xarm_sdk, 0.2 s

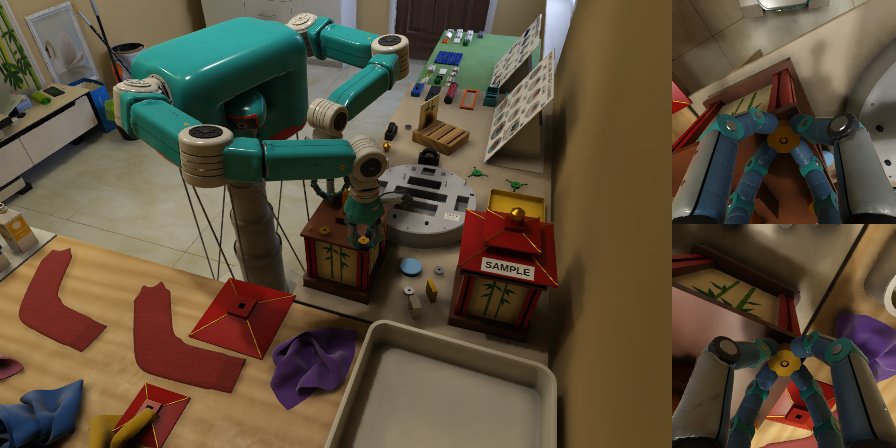R 552 -118 192, 0 -1 -100, -4 -100 1, 18, tips 0 -15 122, 16 0 123, 0 16 123, -15 0 123. L 390 -33 192, 0 0 -100, -61 79 0, 18, tips 0 15 122, 16 0 123, 0 -16 122, -15 0 122. Base. Camera 967 -697 872, -49 57 -66, 78 63 -2
right.set_servo_cartesian([552.4, -117.5, 192.5, 179.5, -0.2, -2.2])
right.set_gripper_position(118)
right.move_thumb(0.0, -15.4, 122.1)
right.move_index(16.0, 0.0, 122.5)
right.move_middle(0.0, 15.6, 122.6)
right.move_ring(-15.0, 0.0, 122.5)
left.set_servo_cartesian([389.7, -32.9, 191.9, 179.8, 0.2, -142.4])
left.set_gripper_position(120)
left.move_thumb(0.0, 15.4, 122.4)
left.move_index(15.7, 0.0, 122.5)
left.move_middle(0.0, -15.8, 122.2)
left.move_ring(-15.5, 0.0, 122.3)
base.move(0.0, 0.0, 0.0)

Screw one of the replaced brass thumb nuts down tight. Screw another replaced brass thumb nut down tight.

right.set_servo_cartesian([552.6, -116.8, 192.9, 179.6, -0.1, -1.7])
right.set_gripper_position(108)
right.move_thumb(0.0, -16.9, 122.2)
right.move_index(16.6, 0.0, 123.0)
right.move_middle(0.0, 16.1, 123.1)
right.move_ring(-15.5, 0.0, 123.0)
left.set_servo_cartesian([389.3, -32.9, 191.8, 179.8, 0.2, -142.6])
left.set_gripper_position(111)
left.move_thumb(0.0, 17.0, 122.4)
left.move_index(16.2, 0.0, 123.0)
left.move_middle(0.0, -16.3, 122.7)
left.move_ring(-16.0, 0.0, 122.9)
